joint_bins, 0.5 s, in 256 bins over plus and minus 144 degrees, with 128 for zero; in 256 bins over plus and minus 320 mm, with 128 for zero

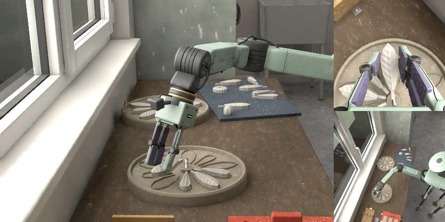R joints -5 99 -84 79 -92 73 22, 691 519 83, 20 40 -89, 90 -44 1, 35. Torso joints 618. Base. Camera 269 1576 582, 34 -89 -31, -94 -35 -3

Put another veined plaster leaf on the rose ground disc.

128 128 128 128 128 128 128 53 128 128 128 128
